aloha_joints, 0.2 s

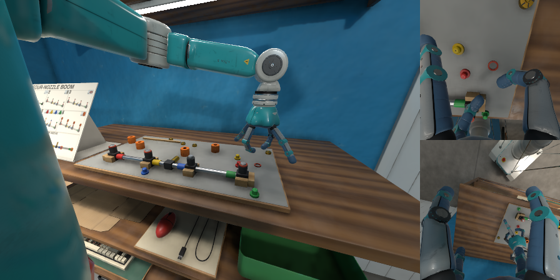R joints 123 34 -79 77 123 -98 -18, 418 -21 360, 0 0 -100, 0 100 0, 126, tips 0 -73 123, 72 0 123, 0 72 123, -72 0 123. L joints 81 56 -80 95 -89 80 43, 494 245 72, 0 1 -100, 98 -19 0, 30, tips 0 22 111, 91 0 113, 0 -22 111, -96 0 108. Torso joints 417. Base. Head 47 19. Camera 141 68 232, 64 69 -33, 73 -68 0
[1.409, 0.986, -1.399, 1.652, -1.547, 1.392, 0.756, 0.24, 0.000, 0.022, 0.111, 0.091, 0.000, 0.113, 0.000, -0.022, 0.111, -0.096, 0.000, 0.108, 2.149, 0.593, -1.382, 1.350, 2.150, -1.709, -0.321, 1.00, 0.000, -0.073, 0.123, 0.072, 0.000, 0.123, 0.000, 0.072, 0.123, -0.072, 0.000, 0.123, 0.417, 0.000, 0.000, 0.000, 0.820, 0.331]

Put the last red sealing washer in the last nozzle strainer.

[1.389, 0.944, -1.408, 1.564, -1.561, 1.373, 0.662, 0.24, 0.000, 0.022, 0.111, 0.096, 0.000, 0.108, 0.000, -0.022, 0.111, -0.096, 0.000, 0.108, 2.149, 0.593, -1.382, 1.351, 2.150, -1.709, -0.321, 1.00, 0.000, -0.073, 0.123, 0.072, 0.000, 0.123, 0.000, 0.072, 0.123, -0.072, 0.000, 0.123, 0.417, 0.000, 0.000, 0.000, 0.820, 0.332]
